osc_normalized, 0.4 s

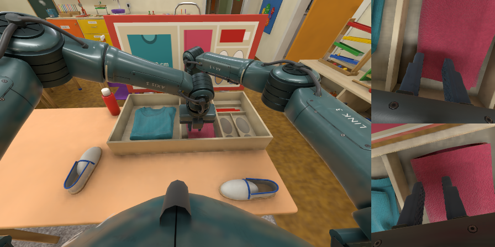R 632 -58 70, 16 0 -99, -2 -100 0, 25. L 461 -57 69, 28 -1 -96, -2 -100 0, 26. Base. Head -3 45. Camera 110 -4 445, 71 -4 -71, -5 -100 0

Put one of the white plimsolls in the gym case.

[-0.026, 0.002, 0.245, 0.000, 0.000, 0.000, 0.55, -0.028, 0.001, 0.245, 0.000, 0.000, 0.000, 0.53, 0.000, 0.000, 0.000, 0.000, 0.000]
